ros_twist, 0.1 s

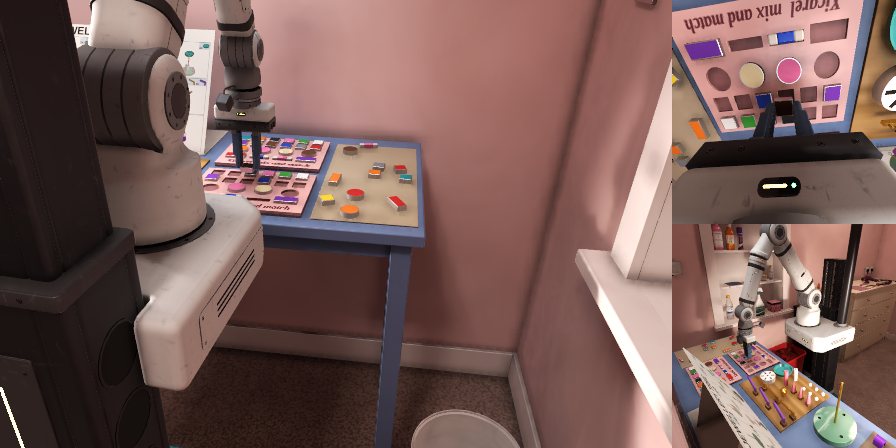R 476 21 833, -1 0 -100, -3 100 0, 25. Base. Camera -483 -346 1229, 87 16 -47, 20 -98 2

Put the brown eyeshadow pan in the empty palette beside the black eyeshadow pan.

twist: {linear: {x: 0.001, y: 0.010, z: -0.014}, angular: {x: 0.00, y: 0.00, z: 0.00}}
gripper: {position: 0.019}
cmd_vel: {linear: {x: 0.000, y: 0.000}, angular: {z: 0.00}}
